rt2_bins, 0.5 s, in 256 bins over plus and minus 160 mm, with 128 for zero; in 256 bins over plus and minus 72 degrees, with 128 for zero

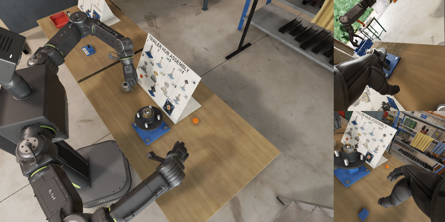R 518 -304 182, -20 28 -94, 82 57 0, 55, tips 13 6 105, 20 73 105, 6 73 105, -8 34 55, -18 33 50. L 426 126 149, 1 0 -100, 8 100 0, 30, tips 13 -10 104, 12 -69 105, 6 -36 62, -8 -34 55, -18 -33 50. Base. Camera 444 -573 936, 13 52 -84, 96 -29 -3

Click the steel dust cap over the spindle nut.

0 128 128 128 128 128 128 83 128 128 128 128 128 128 128 128 128 128 128 128 128 128 128 111 196 98 128 128 133 160 128 128 128 128 128 128 128 128 128 128 128 128 128 128 128 128 128 128
